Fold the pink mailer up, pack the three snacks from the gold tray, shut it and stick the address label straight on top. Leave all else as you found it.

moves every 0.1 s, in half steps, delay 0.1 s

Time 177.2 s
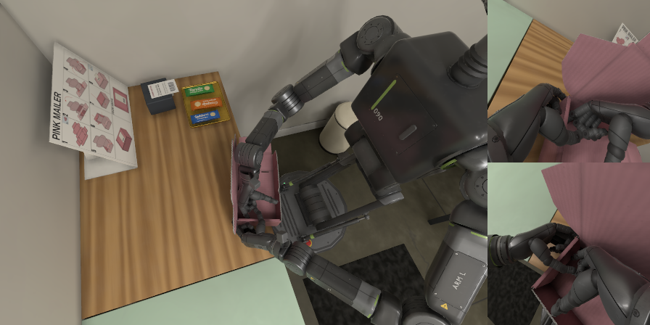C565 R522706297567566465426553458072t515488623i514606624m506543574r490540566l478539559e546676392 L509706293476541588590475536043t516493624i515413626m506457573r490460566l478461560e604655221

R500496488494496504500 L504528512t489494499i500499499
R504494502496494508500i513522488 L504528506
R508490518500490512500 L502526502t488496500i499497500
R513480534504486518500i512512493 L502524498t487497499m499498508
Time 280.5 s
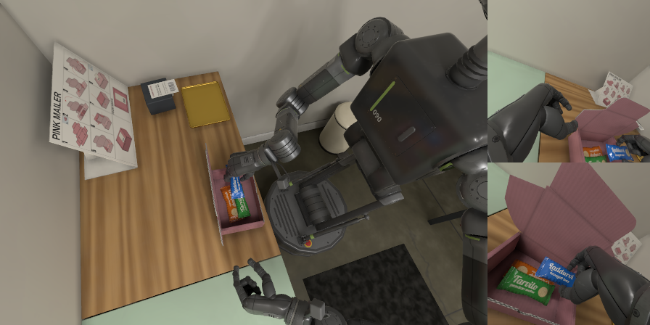C565 R500694313483599498403483480020t515523624i515571625m506543570r490541562l479540556e552680391 L505669252461537584591500542013t515473624i515434626m507456575r490460566l478461560e623642210

R501568462
R500576486498500500500
R498568498
R498542504t500501500i500499500m500500501r500500501l500500501
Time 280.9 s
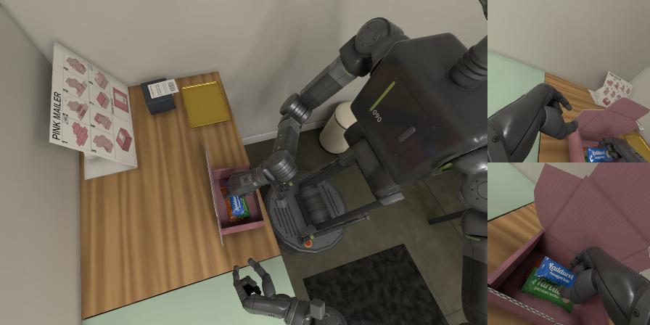C565 R500708309483599497404483480020t515523624i515571625m506543570r490541562l479540556e556682389 L505669252461537584591500542013t515473624i515434626m507456575r490460566l478461560e623642210

Rt500497500i500503500m500500502r500500502l500500502
Rt500494500i500506500m500500502l500499503
Rt500494500m500500502r500500502
Rm500500503r500500502
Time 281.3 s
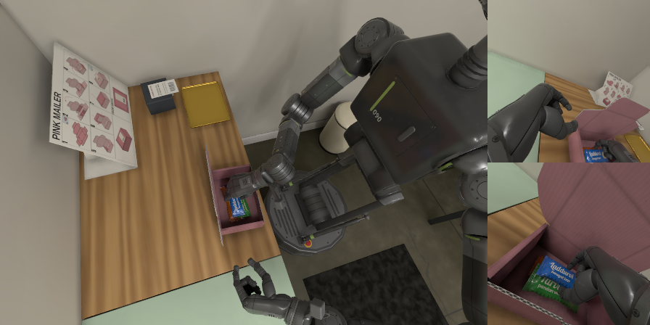C565 R500710309483599497404483480028t515517624i515577625m506543573r490541565l478539559e557683390 L505669252461537584591500542013t515473624i515434626m507456575r490460566l478461560e623642210

Rt500499500
Rr500499501
hold
hold
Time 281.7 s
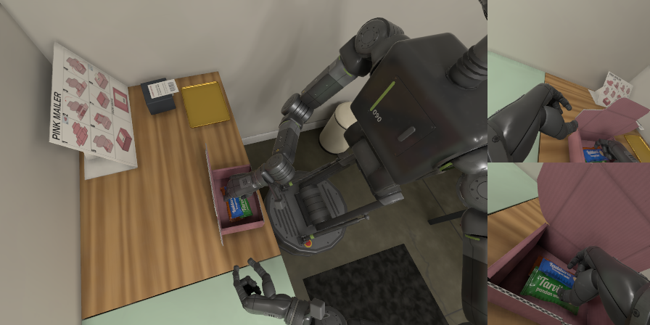C565 R499710309483599497404483480029t515516624i515577625m506543575r490540566l478539559e557683390 L505669252461537584591500542013t515473624i515434626m507456575r490460566l478461560e623642210

hold
R504470502
R506438506e482490498
R507416524
R505412546498498504500t500503500i500498500
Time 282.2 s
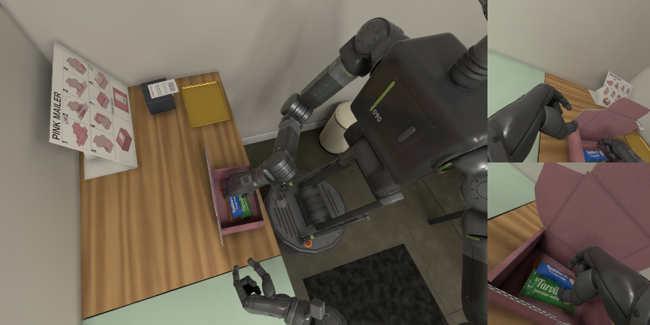C565 R500702310483598497404483480029t515516624i515577625m506543575r490540566l478539559e554681390 L505669252461537584591500542013t515473624i515434626m507456575r490460566l478461560e623642210

R510432568494492516500t500505500i500496500m500500499
R516460582491488532500t501514498i501487498m500500497r500501498l500500498
R520476587487484540500t500503500i500497500m500501500r500501500l500500501
R520478585487482540500t500506499i500495500m500501500l501500500e542482643
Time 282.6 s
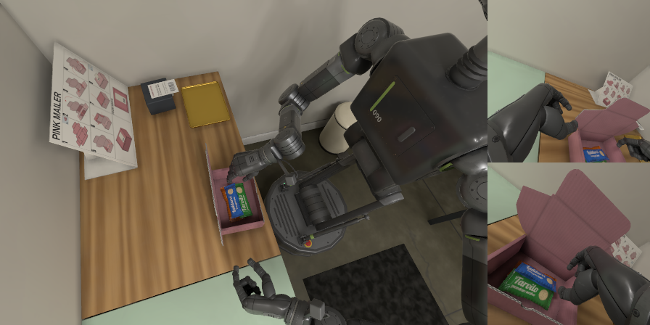C565 R502689324468594490409467475016t515525624i515569624m506543573r490541565l478539558e558681411 L505669252461537584591500542013t515473624i515434626m507456575r490460566l478461560e622642210

R514478580485484532500t501515496i502486497m500500498r500500498l501501499e540468637 L500498502
R502478570479488523500t500499500i500500501m500500501r500499501l500500501e535458621 L496500504
R479478553468492501500t500503500i500497500m500499500r500500499l500500499e516454592 L488502506500502500500
R459480537461494479500t499491503i498507502m500500502r500500502l500500501 L484502510500504500500
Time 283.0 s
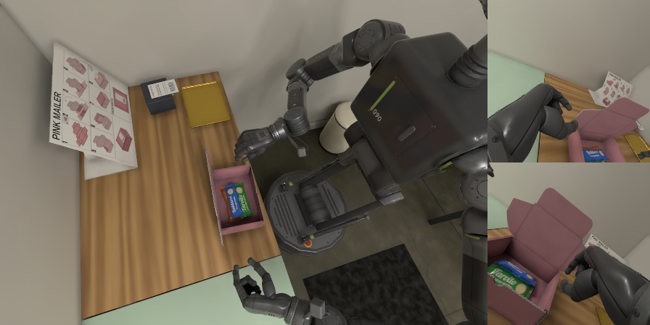C565 R503684339451583474421445473008t516531623i516564625m507544573r490540565l479539559e565673436 L505669252461537584591500542013t515473624i515434626m507456575r490460566l478461560e621642211

R449480531459496467500 L482502510500504500500
R447480529457496465500t500496501 L480502511500504500500
R449480529455496465500i500501500 L482502512
R451480529455496467500 L482502512500504500500
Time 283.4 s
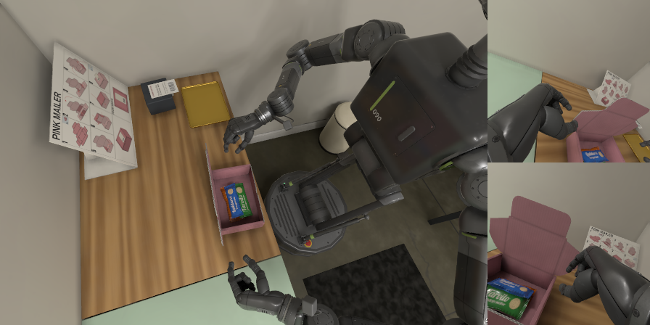C565 R494680344472580448410458485016t515526625i515568626m507544574r490540566l479539559e561663446 L501670254464537586592500539013t515473624i515434626m507456575r490460566l478461560e617645212

R451480529457496467500 L484502510
R451482527457496465500i500499500 L484502510498504500500
R453482527457496465500 L484502510498504498500
R455484525459496467500t500501500 L482502510500504500500
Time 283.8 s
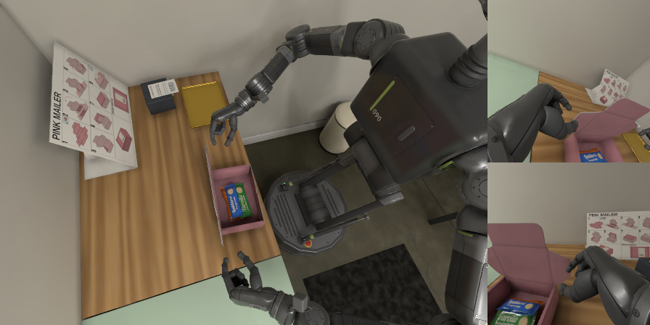C565 R483675349494561421402481493015t515526624i515567625m507544574r490540566l479539559e557652452 L497670257467538586593500536013t515473624i515434626m507456575r490460566l478461560e613646214

R465488521467498475500e466436517 L486502508
R478492513478498483500e472448511 L494502506500502500500
R488492506484498486500e472448507 L496498502
R484494510486500488500e476460503 L496498502
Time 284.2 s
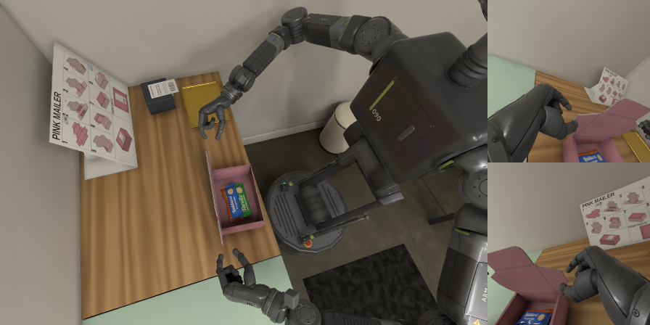C565 R477673352503547412400493493014t515527624i515567625m507544574r490540566l479539559e550640455 L495671258468538587594500534013t515473624i515434626m507456575r490460566l478461560e610648215

R480494513486502488500e496502496 L496498504
R486496510488500490500e512532494 L496500504
R498496504492498494500e512526496 L498498502500502500500
hold
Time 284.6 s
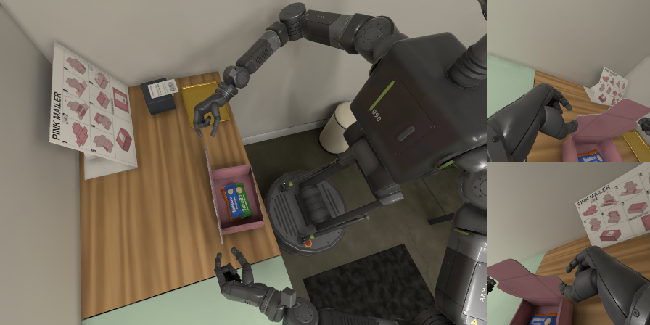C565 R474672354506538408400500494014t515527624i515567625m507544574r490540566l479539559e551642454 L494671259469538587594500534013t515473624i515434626m507456575r490460566l478461560e609648215

L502496500500500500500
hold
L502498500
hold
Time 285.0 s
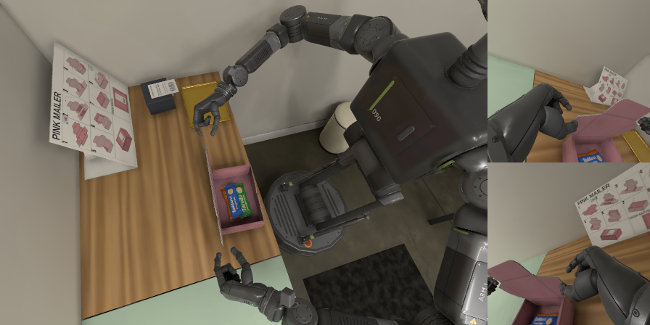C565 R474672354506538408400500494014t515527624i515567625m507544574r490540566l479539559e551642454 L494671259469538587594500534013t515473624i515434626m507456575r490460566l478461560e609648215

hold
L502500498
hold
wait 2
R502502486 L498502514
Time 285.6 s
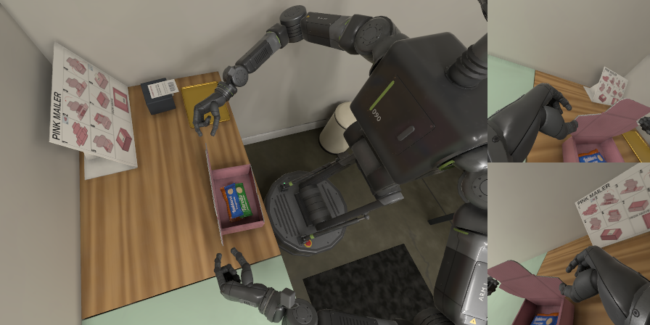C565 R474672354506538408400500494014t515527624i515567625m507544574r490540566l479539559e551642454 L494672259468538587594500534013t515473624i515434626m507456575r490460566l478461560e609648215

R503508470 L493508528
R503512462 L489512536500498500500
R503512464 L489514534
R505512464 L491512534
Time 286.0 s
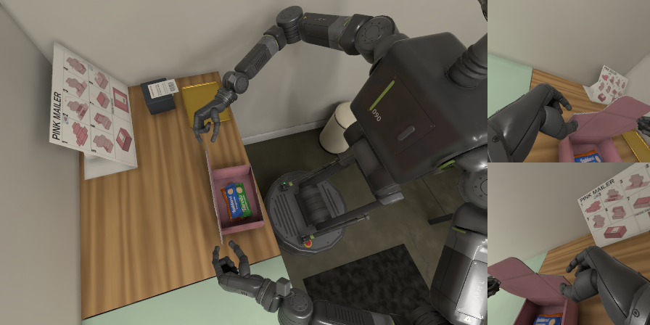C565 R475674346506537407400500493014t515527624i515567625m507544574r490540566l479539559e546642451 L491675266468538587594500535013t515473624i515434626m507456575r490460566l478461560e606649217

R505510466500502502500 L493510532
R503506480 L497506520
hold
R502498500
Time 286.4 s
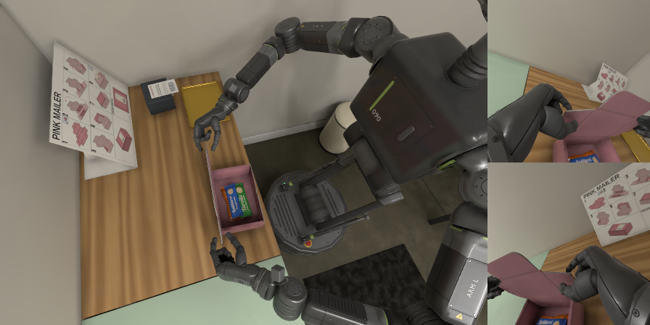C565 R475676342505537407400499494014t515527624i515567625m507544574r490540566l479539559e547649447 L490676269468538587594500535013t515473624i515434626m507456575r490460566l478461560e604650218

Rt500503500i500497500 Lt500496500i500504500
Rt500505500i500495500 Lt500494500i500506500
Ri500495500 Lt500494500i500506500
Rt499504500i500495500 Lt500495500i501506500
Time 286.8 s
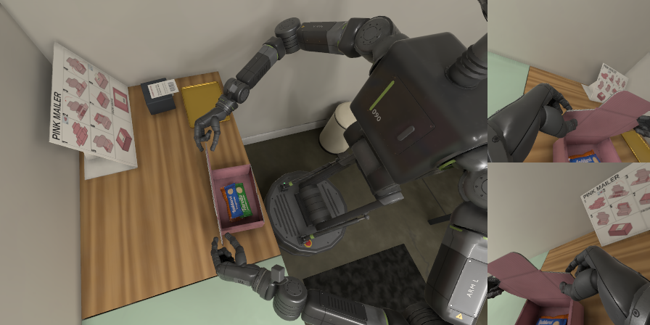C565 R475676342505537407400500494008t515531624i515563626m507544574r490540566l479539559e547649447 L490676269468538587594500535005t515468625i515439626m507456575r490460566l478461560e604650218

Rt500504500i501495500 Lt500495500i501506500
Rt500504500i501494500 Lt500495500i501506500
Rt500505500i501494500 Lt500495500i501506500
Rt500505500i501494500 Lt500495500i501505499
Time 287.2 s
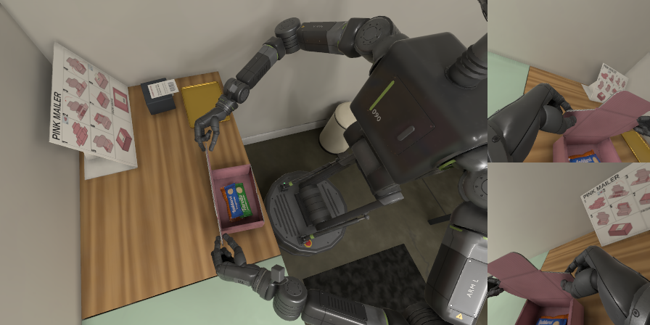C565 R475676342505537407400499494000t515536625i516556626m507544574r490540566l479539559e547649447 L490676269468538587594500535000t515462625i516445626m507456575r490460566l478461560e604650218

Rt500505500i501494500 Li500502499
Rt500505500i500496499 Lt501490496i502511496m500500498r500500499l501500499
Rt500504499i500494498 Lt502482492i503520492m500500497r500500497l501500497
Rt501515494i502486494m500500498r500500497l500500498 Lt503475488i505527487m500500497
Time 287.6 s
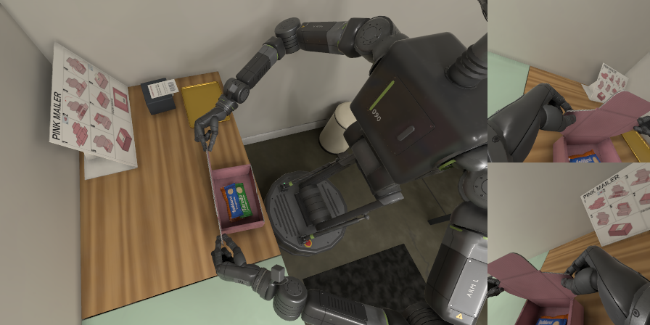C565 R475676342505537407400500494000t515537625i517551625m507544574r490540566l479539559e547649447 L490676269468538587594500535000t515460624i518448626m507456572r490460564l479461558e604650218

Rt503525489i504479490m500500497 Lm500500497r500500497l501500497
Rt503529487i504478489m500500497r500500497l501500497 Lm500500497r500500497l501500497
Rm500500497r500500497 L502498500500498500500m500500497r500500497
R506496496t503526488i504477488m500500497l501501498 L504498502500496500500m500500497r500500497l500500498
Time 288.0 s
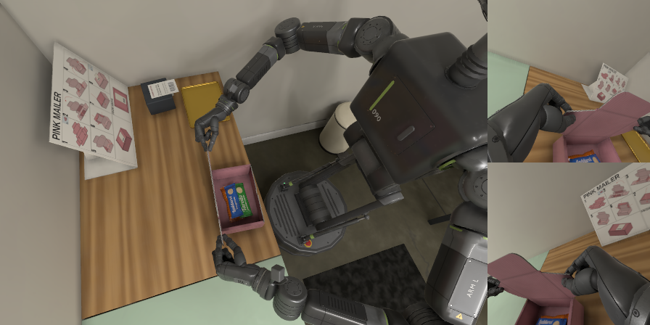C565 R475676342505538407400500494000t515540624i517551626m507544570r490540562l479540556e547649447 L490676270467538587593500536000t515460624i517448626m507456569r490460560l479461555e604649218

R512496494500504500500m500500497r500500497l500500498 L506498502500492500500
R512498496500508500500 L508498506500492502500m500500497r500499497l500499498e498464482
R510500502498510500500t503524489m500500497r500500497l500500498e526536493 L506496518500494502500e479440479
R508498502498510500500e524530493 L506496516500492500500m500500497l500499498e467416475
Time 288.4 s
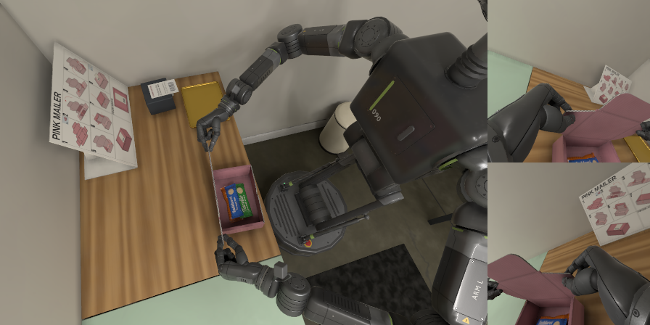C565 R476676342500537407400500500000t515541624i517552626m507544566r491540559l479540554e552655446 L491676271462537585591501541000t514459624i516448626m507456565r491459558l479460552e603642214

R510498496500508500500i504475487m500500497r500501497l500501498 L510498506500492500500r499499499l500499499e469410479
R512498492500508500500 L512498502502492500500e476428487
R510498496500508500500t504523489m500501498l500501498 L512496504502492500500m500499499r499499499l500499499
R512498498498512500500r499501499 L512498506500488500500
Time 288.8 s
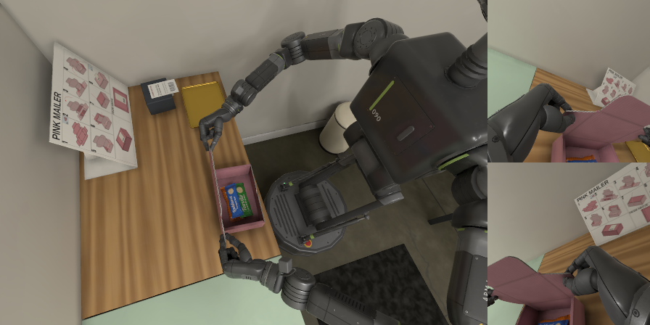C565 R477676342494538408400500506000t515540624i517552625m507544564r491541557l478541551e556662444 L493676270456537582588500547000t514459624i516448626m507456563r490458557l478459551e598627211

R518496494498522502500 L516498510500476500500
R524498493500532500500 L522498513500466500500t505476489r500498499
R526498493500536500500 L524500515498460500500
R524498491498536500500 L522500517498460500500
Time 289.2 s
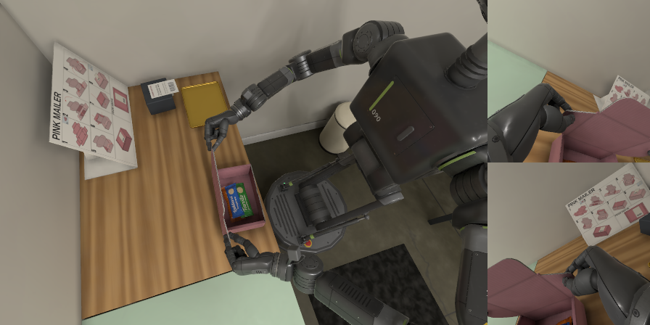C565 R480676342477538410403500525000t514541623i517552626m507545563r490542556l478541551e569677433 L496676271440537571576500565000t514459624i516448626m507455563r490457556l478458551e594619211

R522500487498536500500 L519500520500462498500
R520500487500534500500 L517500522500464498500
R518498486500528500500t505522490m500500499r500501499l500501500 L515500524498468498500
R516498484500524500500 L515500528498472498500e473538523
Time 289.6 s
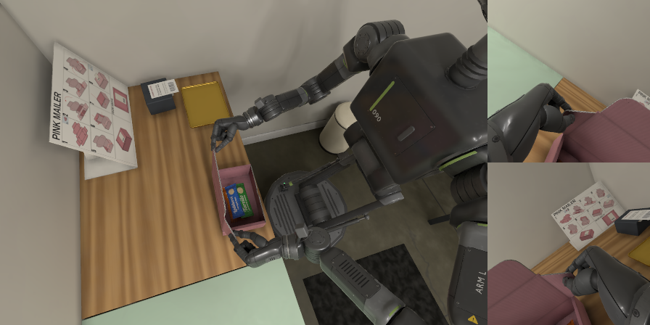C565 R483676341456538418412500547000t514542623i517553626m507545563r490542556l478541551e582688415 L499676273424538552556500583000t514458623i516447626m507455563r490457556l478458551e588621214

R516498484502522500500e534518429 L513500532498474498500e502584518
R516498482502520498500e524512441 L513500530500474498500t505478490e525618521
R518498482502520498500e519510449 L513500522500474498500e519610530
R519500477502520500500e517506456 L515500526500474498500e495580538
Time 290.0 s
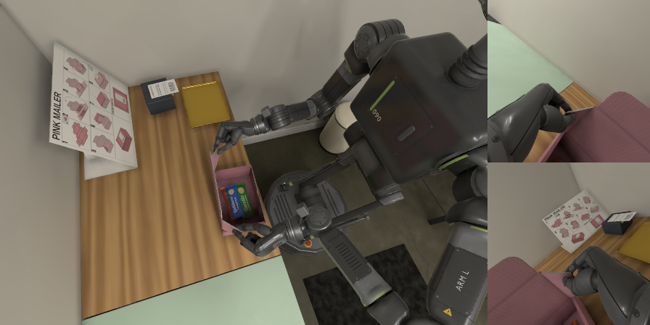C565 R485676339444540427420500561000t515541623i517553626m507545562r490543556l478542551e588691403 L502676276415540536539500592000t515459624i516447626m507455563r490457556l478458551e591640219

R525504471502518500500e517506462 L515504540498474498500e473562549
R531506467500514500500e515504470 L517508552500476498500e468564559
R535510465500512500500e515502480 L521514555500480500500e478570563
R539518471500508500500e514500498 L527520551500486500500e496570558
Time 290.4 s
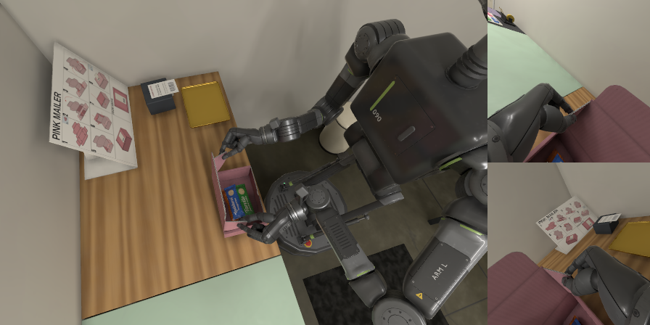C565 R491677335436540435429499570000t516540624i517552626m507545562r490543556l478542551e592692397 L506677283411540520522501598000t517460624i516447626m507455563r490457556l478458551e586653229

R542528485e513498526 L533530539e517560540
R542540497498496498500e511496550 L537542529e535552523
R536548501498492498500e510494558 L535550521502508498500e546544511
R530554499500488498500e513492552 L528554517502512496500e550538505
